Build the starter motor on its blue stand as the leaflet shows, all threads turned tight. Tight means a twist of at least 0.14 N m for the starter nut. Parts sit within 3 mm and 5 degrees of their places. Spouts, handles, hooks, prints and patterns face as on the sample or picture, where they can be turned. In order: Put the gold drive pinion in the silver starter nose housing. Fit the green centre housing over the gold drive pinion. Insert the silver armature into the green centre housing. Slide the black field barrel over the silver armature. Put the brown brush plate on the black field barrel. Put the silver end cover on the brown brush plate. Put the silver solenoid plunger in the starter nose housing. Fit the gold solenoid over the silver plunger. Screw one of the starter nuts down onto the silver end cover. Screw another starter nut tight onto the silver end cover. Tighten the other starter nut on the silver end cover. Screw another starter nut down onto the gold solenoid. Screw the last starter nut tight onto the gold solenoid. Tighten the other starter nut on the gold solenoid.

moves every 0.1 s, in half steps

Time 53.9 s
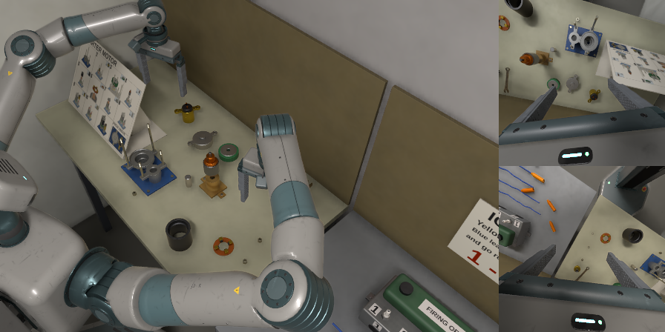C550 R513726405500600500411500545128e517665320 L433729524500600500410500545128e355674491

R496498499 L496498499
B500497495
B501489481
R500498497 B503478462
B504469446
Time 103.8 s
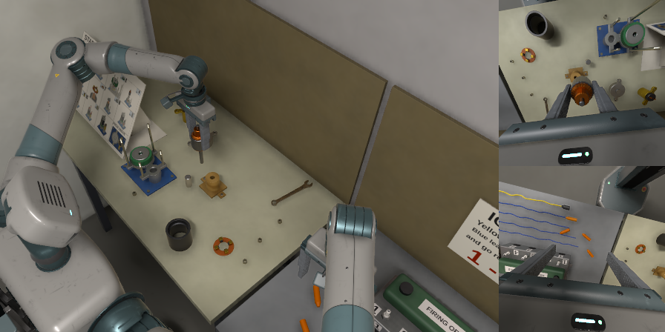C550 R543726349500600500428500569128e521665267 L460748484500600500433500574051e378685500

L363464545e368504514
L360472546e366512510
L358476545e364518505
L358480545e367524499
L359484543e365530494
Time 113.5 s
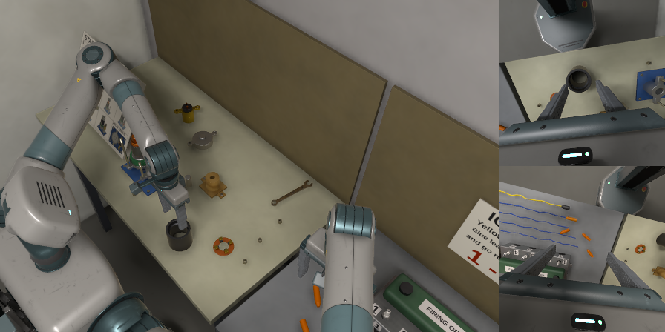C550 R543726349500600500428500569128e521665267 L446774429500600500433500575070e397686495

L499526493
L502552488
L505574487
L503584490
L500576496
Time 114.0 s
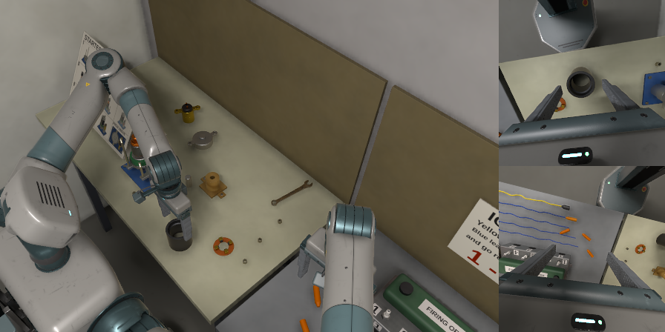C550 R543726349500600500428500569128e521665267 L447783428500600500433500575100e402692496

L497562496
L496540498
hold
hold
hold
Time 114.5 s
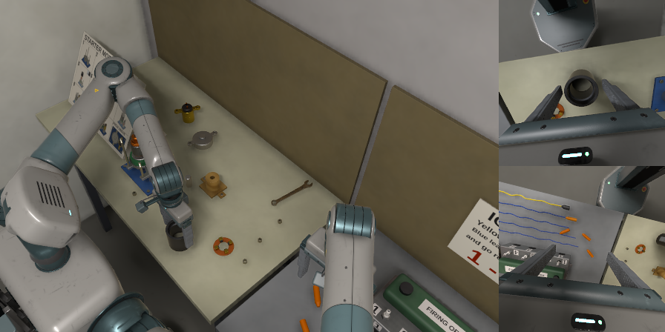C550 R543726349500600500428500569128e521665267 L447791427500600500433500575100e405698496

hold
L497498501500498500460
L497498501500498500460
L497498501500500500460
L498498499501500498490
L498498499501500498490
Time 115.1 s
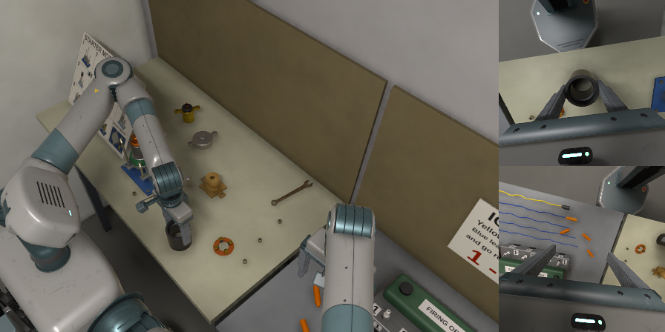C550 R543726349500600500428500569128e521665267 L447791428500600500433500574075e405698496

L498498499501500498490
L498494499
L497472501
L494444506e475460500
L482414529500504500500e436440509
L468392556e397436520
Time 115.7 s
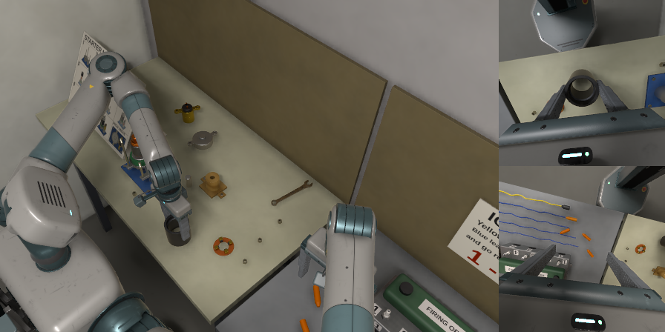C550 R543726349500600500428500569128e521665267 L446784429500600500434500575075e402694496

L452386581500506500500e361444528
L443388599500506500500e342458529
L438394608500508500500e337470524
L437398609500508500500e338480518
L437400609e345488510
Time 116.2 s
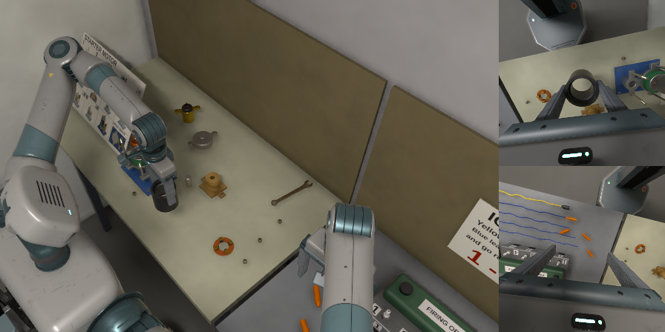C550 R543726350500600500428500569128e521665267 L436764448500600500437500578075e374685501

L437400609500506500500e355496504
L436400611500506500500e365502498
L436398611500508500500e377502493
L435400613e390504489
L436400611503508499500e403504487
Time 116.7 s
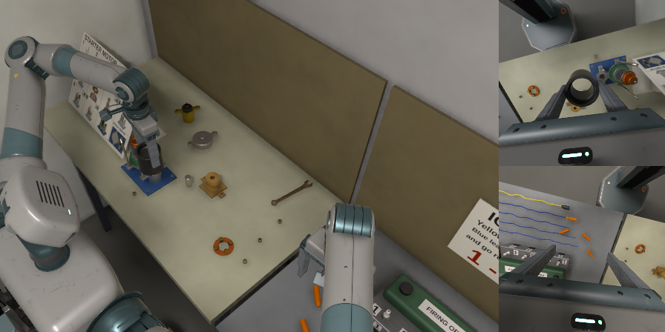C550 R543726350500600500428500569128e521665267 L424746469500600499440501580075e348685501

L438400612e414506486
L436402611503508499500e428508487
L435420617502506501500e431514488
L431446622502506501500e438526492
L437496614502506501500e443540497
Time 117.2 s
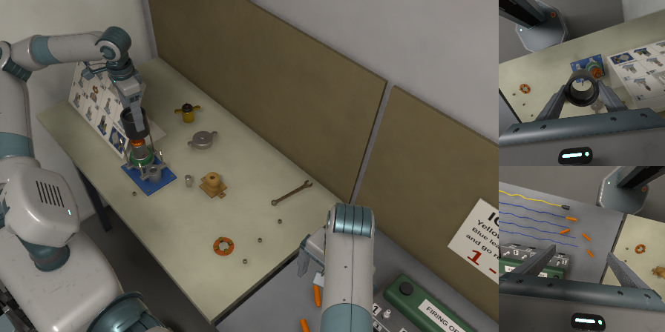C550 R543726350500600500428500569128e521665267 L413731491501600500444501583075e332688499

L444542597502506501500e448550500
L463568566
L478570538
L490550515500502500500
hold
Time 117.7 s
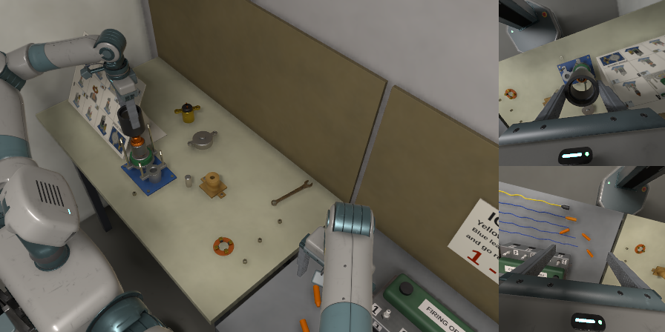C550 R543726350500600500428500569128e521665267 L407743502501600500446500584075e324696499

L498508499
hold
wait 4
L500494496
hold
hold
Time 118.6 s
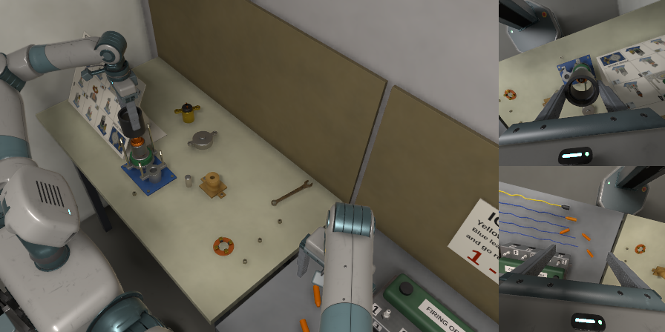C550 R543726350500600500428500569128e521665267 L407744502501600500447501585075e324697499

hold
hold
L500498496502500501500
L498506495
L498522495
L498536495
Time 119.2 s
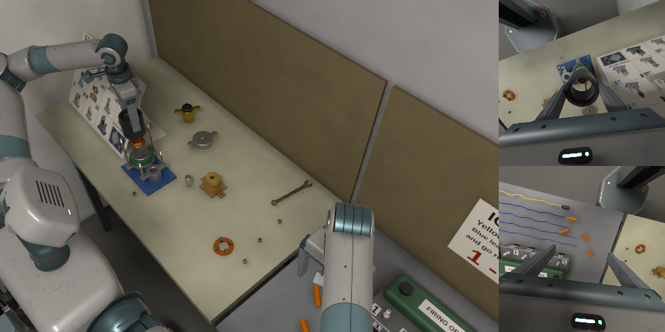C550 R543726350500600500428500569128e521665267 L407745502500600500447500585075e324697499

L497548496
L498552499
L498546499
L499538497
L499530497
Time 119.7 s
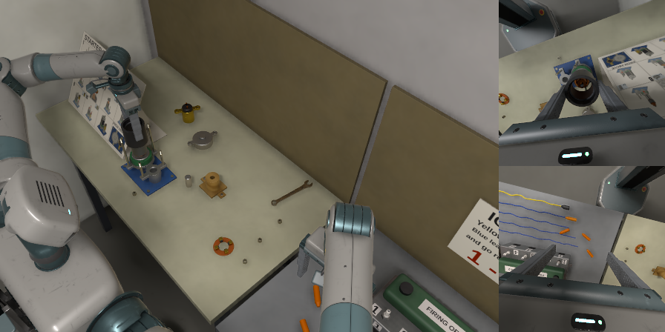C550 R543726350500600500428500569128e521665267 L407756502500600500447500585075e323702500

L497528496
L497528496e497506501
L499526497
L499526497
L499526497
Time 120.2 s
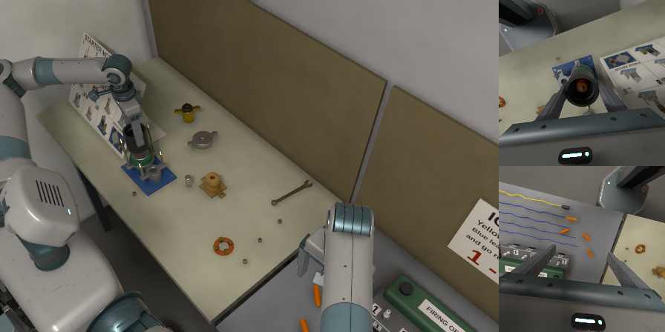C550 R543726350500600500428500569128e521665267 L407762501500600500447500585075e322704500

L499528497
L498528499
L498528499
L499526497
L499526497
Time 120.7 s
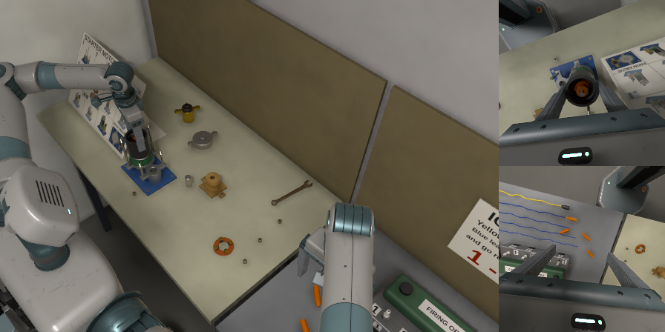C550 R543726350500600500428500569128e521665267 L407768502500600500447500585075e322706500

L499526497
L499520497
L499514497
L499506497
hold
hold
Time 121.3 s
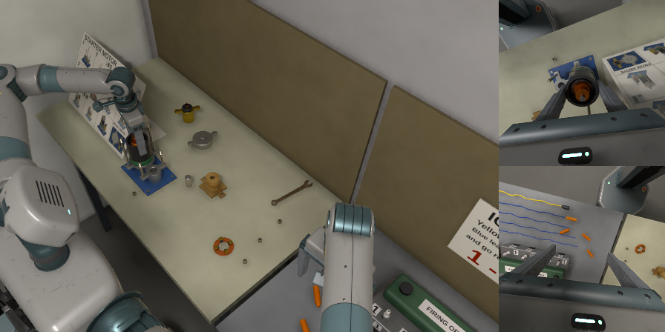C550 R543726350500600500428500569128e521665267 L407772501500600500447500585075e322708500

L498494499
hold
hold
hold
L499498497500500500515
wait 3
